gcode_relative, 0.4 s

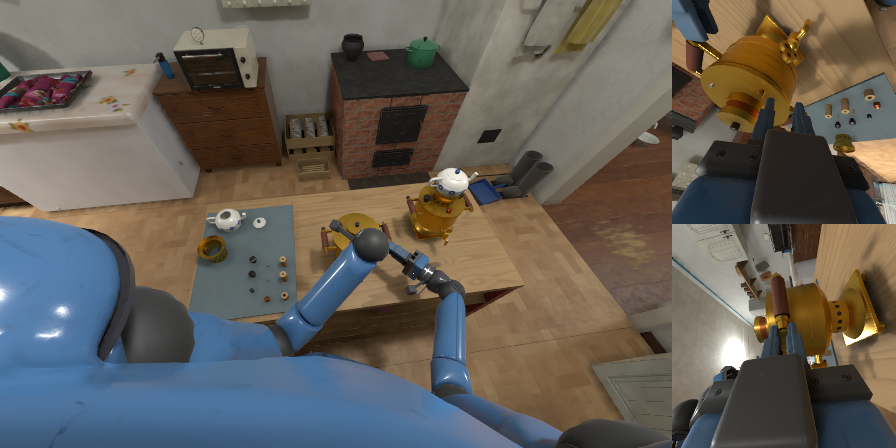R 527 -61 164, 48 88 0, 0 0 -100, 12. L 448 58 223, 36 22 -91, -78 60 -17, 27. Base. Head 14 56. Camera 99 18 881, 55 14 -83, 25 -97 0

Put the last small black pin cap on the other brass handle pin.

T1 G91 G1 X0.0 Y0.0 Z0.0 A0.0 B0.0 C0.0 S0.0
T2 G91 G1 X-53.7 Y72.2 Z-25.3 A6.6 B-5.7 C11.4 S27.3
